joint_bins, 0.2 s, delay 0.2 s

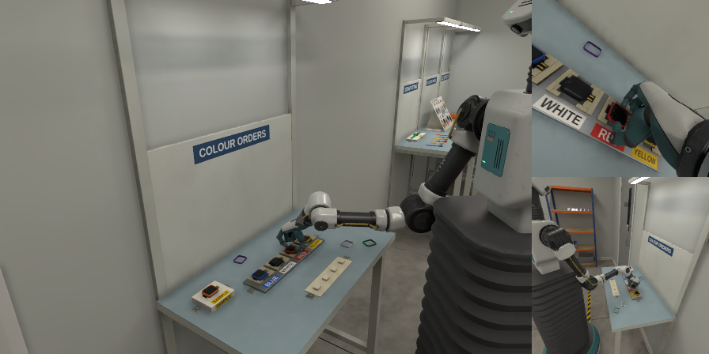R joints 17 7 76 -14 -62 37, 529 -338 21, 0 1 -100, 83 -56 -1, 21, tips 17 22 107, 17 70 108, 6 45 63, -10 42 56, -22 42 51. Torso joints 447. Base. Camera 560 794 694, 4 -94 -33, -100 -3 -4

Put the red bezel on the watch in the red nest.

127 129 131 129 126 127 59 129 125 129 128 132 129 128 128 128 128 128 128 128 128 128 128 128 128 128
